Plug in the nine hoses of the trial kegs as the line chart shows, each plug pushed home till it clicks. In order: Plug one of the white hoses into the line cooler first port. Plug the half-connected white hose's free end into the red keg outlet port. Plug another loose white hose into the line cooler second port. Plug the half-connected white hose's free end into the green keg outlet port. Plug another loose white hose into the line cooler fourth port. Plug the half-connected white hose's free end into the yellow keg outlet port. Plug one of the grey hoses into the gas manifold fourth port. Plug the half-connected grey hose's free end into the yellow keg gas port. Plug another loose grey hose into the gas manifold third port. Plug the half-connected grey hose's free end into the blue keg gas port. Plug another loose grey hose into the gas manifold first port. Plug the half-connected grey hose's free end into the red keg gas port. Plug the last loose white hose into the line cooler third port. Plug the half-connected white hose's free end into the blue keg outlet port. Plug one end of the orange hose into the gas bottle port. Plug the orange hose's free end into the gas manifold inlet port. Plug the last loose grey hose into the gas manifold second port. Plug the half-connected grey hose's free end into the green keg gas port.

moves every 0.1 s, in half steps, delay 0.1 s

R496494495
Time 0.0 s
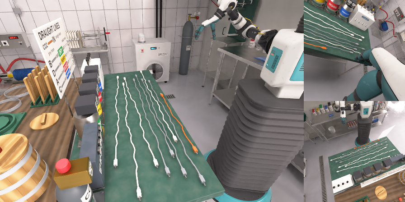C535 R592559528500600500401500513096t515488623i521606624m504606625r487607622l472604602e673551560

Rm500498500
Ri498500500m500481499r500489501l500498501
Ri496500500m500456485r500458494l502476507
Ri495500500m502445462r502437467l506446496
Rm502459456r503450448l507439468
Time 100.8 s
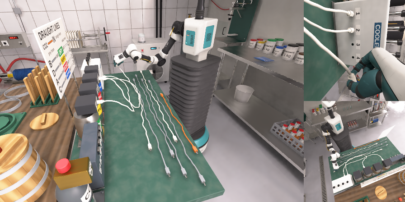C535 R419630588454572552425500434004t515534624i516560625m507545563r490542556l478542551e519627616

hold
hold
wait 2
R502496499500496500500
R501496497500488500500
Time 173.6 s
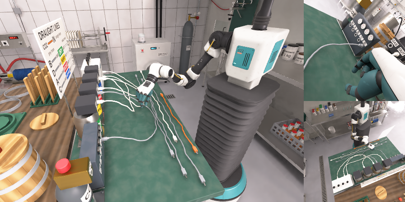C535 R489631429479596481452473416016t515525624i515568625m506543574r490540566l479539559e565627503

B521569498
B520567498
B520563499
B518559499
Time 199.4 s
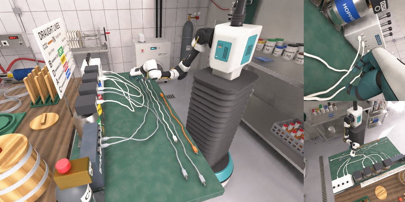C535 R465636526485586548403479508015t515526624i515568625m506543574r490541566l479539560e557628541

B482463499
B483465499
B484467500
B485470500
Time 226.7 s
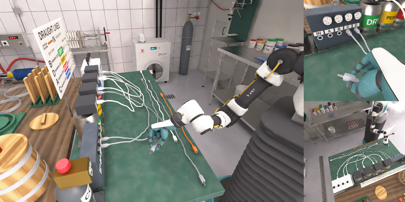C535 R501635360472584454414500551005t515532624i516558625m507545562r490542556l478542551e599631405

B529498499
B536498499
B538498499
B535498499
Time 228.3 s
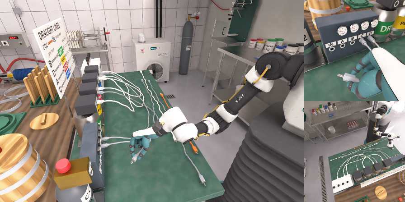C535 R482635349472584454414500552005t514532624i516558625m507545562r490542556l478542551e581631394

hold
hold
hold
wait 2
R500496500500504500500
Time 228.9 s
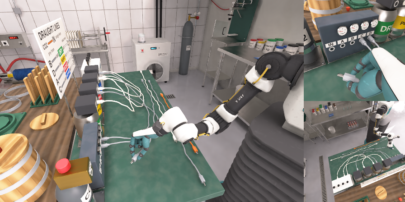C535 R482635349472584454414500552005t515532624i516558625m507545562r490543556l478542551e581631394

R498494501500510500500
R494492502500520500500
R490492503500528500500
R487490504500534500500
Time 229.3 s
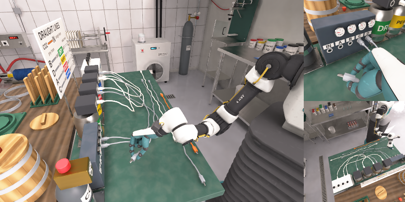C535 R481634350469584456418500558005t515532624i516558625m507545562r490543556l478542551e580631390

R485490507500536500500
R485490507502538499500
R487488506502538499500
R487488504500538500500
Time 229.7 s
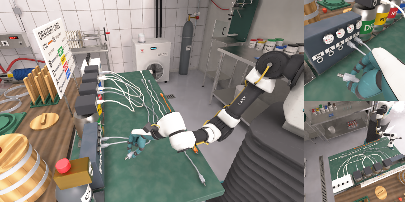C535 R477633351459585466436500577005t515532624i516558625m507545562r490543556l478542551e578630380

R487490504500536500500
R485492505500534500500
R484496503502532499500
R479504500500528500500
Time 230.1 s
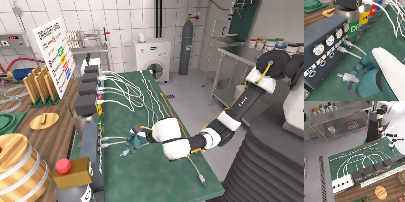C535 R474632353452585477458500591005t515532624i516558625m507545562r490543556l478542551e573626371

R477514499500522500500
R476522497500516500500
R478526497500510500500
R482522495
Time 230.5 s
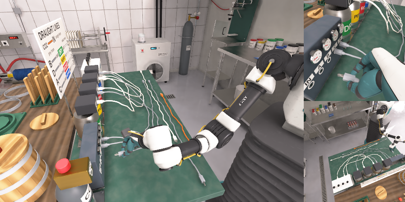C535 R468635353449585486473500596005t515532624i516558625m507545562r490543556l478542551e569622366

R489514497
R496506499
Ri506469484
hold
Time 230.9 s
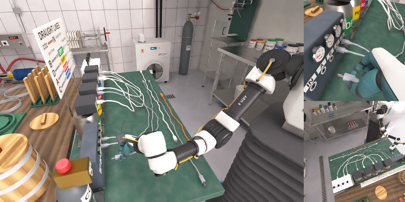C535 R465639353449585487475500597005t515532624i516558625m507545562r490543556l478542551e567621365

hold
hold
hold
hold
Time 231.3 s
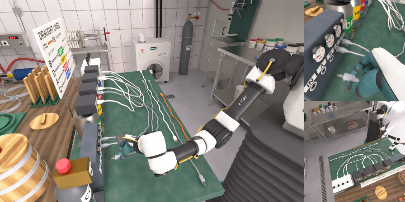C535 R465639353449585487475500597005t515532624i516558625m507545562r490543556l478542551e567621365

hold
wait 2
R492498496502502499500
R480502496501504497500
R468506493501504496500
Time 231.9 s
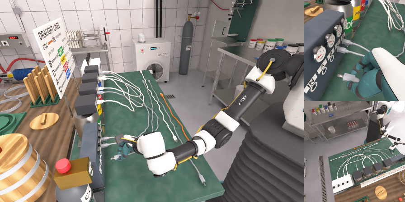C535 R464640352449585488476500597005t515532624i516558625m507545562r490543556l478542551e567620365

R462508493503504495500
R466502492
R473496494
R481494494
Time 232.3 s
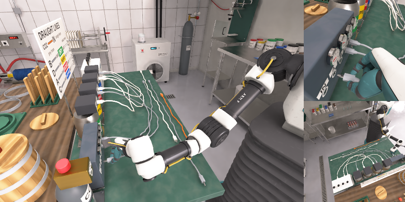C535 R456642351452587490478499598005t514532624i517558625m507545562r490543556l478542551e560614361

R486494494
R487496492500504500500
R486496490498508501500
R484494488498510501500t508533485
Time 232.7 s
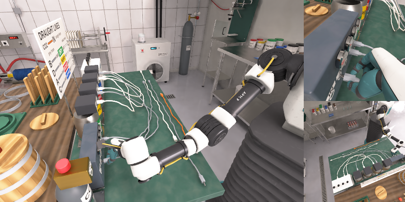C535 R453641350451587491480499598005t514533624i516559625m507545562r490543556l478542551e557610359

R484496488500510500500
R482494489501508502500
R480494490499506503500
R487496492499504503500
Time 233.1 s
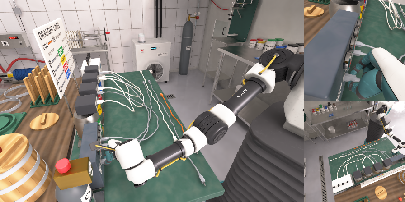C535 R450641349451587495487499599004t512533623i516559625m507545562r490543556l478542551e552603355

Rt507531486i507467483
hold
hold
R489496493
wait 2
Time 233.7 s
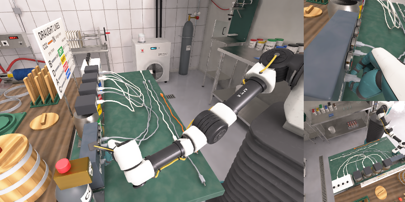C535 R450641349451587495489499599004t510533623i516559625m507545562r490543556l478542551e551601353

R495496497498488501500
R503498501498478501500t506524491i505474488
R503498501499482503500t502509498i502491497
Rt498499500i500501500
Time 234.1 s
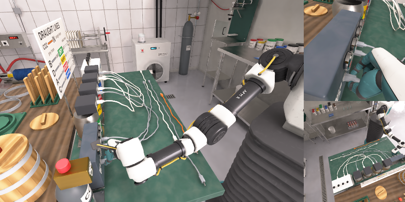C535 R450641349452587490480500598005t512533624i516559625m507545562r490543556l478542551e553605356

Rt498498499i499503500
Rt499496499i499505500
Rt502493500i499507499m500499505r500498504l500499504
Rt504495501i500507500m500499504r500499503l500499503
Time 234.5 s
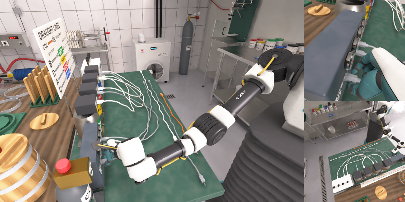C535 R450642349451587490479500598011t510529623i515564626m507545562r490543556l478542551e554606357

Rt504498501i500503500m499499508r500498507l501498506
R504494501m499500505r500499504l500500503
R507488502l500500503
R511482503m500500502r500500502l500500502
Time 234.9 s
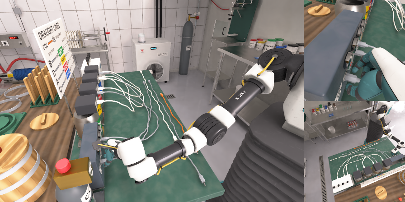C535 R450641349451587489479500598016t514526624i515569625m506544570r490540562l478540556e554607357

R521468506m500500502r500500502
R534458508m500500502r500500502
R548450512502498499500m500500502r500500502l501500501
R560454516503496497500m500500502r500500502
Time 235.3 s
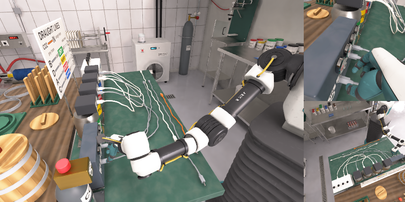C535 R455635350451587489479500598016t514526624i515569625m506544572r490540564l478540558e557610359

R562468528509490495500
R557484538516484491500l500499501
R551496549521480487500
R550502551522476484500
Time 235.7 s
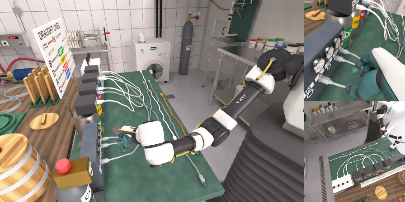C535 R467630357456589492470494595016t514526624i515568625m506543574r490540566l479539559e563618365

R548506552522474484500
R550506549522474484500
R550504551524476484500
R550506551524476484500
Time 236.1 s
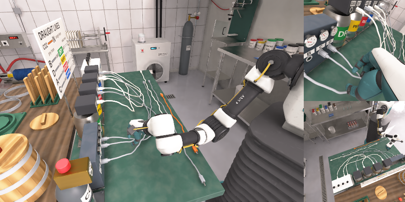C535 R477632368467594500452483586016t514526624i515568625m506543574r490540566l479539560e570625377

R548506552525474486500
R548506550523474486500
R550506551522474484500
R550506549522476484500
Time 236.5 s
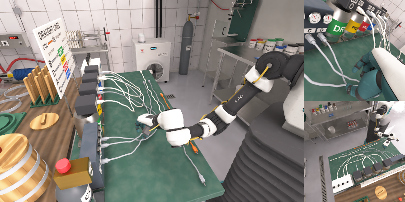C535 R487634380476596511435475572016t514526624i515568625m506543574r490540566l479539560e577629390

R547506548522476484500
R543504543521478487500
R534502533516484491500
R523502520510490493500
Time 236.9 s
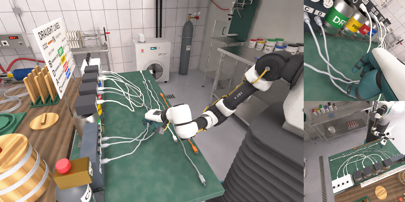C535 R496635390483596523422473556016t514526624i515568625m506543574r490540566l479539560e583629406

hold
hold
R501496497
hold
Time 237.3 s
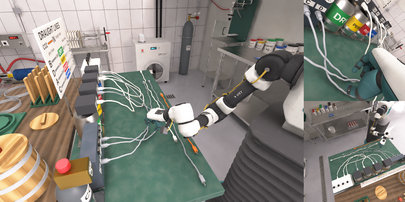C535 R498636392485596525419473553016t514526624i515568625m506543574r490540566l479539560e585629410

hold
B499499500
B498496500
B497493500
R501498502 B495489500
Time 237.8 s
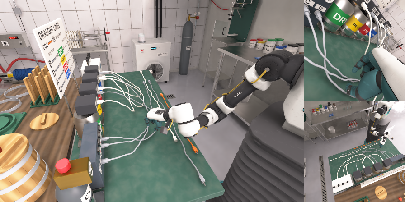C535 R498636392485596525419473553016t514526624i515568625m506543574r490540566l479539560e585629411

B493487500
B492484500
B491481500
B490478500
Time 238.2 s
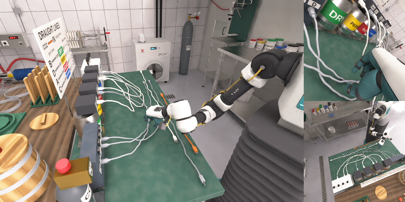C535 R497636399485596525419473553016t514526624i515568625m506543574r490540566l479539560e584628417

B488475500
B487473499
B485471499
B485469500
